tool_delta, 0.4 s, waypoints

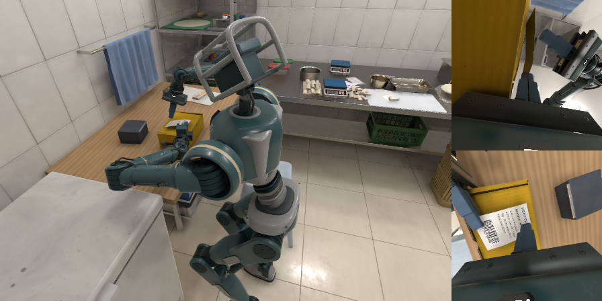R -283 615 1137, -29 94 -18, -94 -25 21, 0. L -206 640 1083, 2 -1 100, 0 -100 -1, 0. Base. Camera 753, -1 59 81, 100 2 0

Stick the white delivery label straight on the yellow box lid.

R512493533500501499500 L500500500500499500500 B500500500
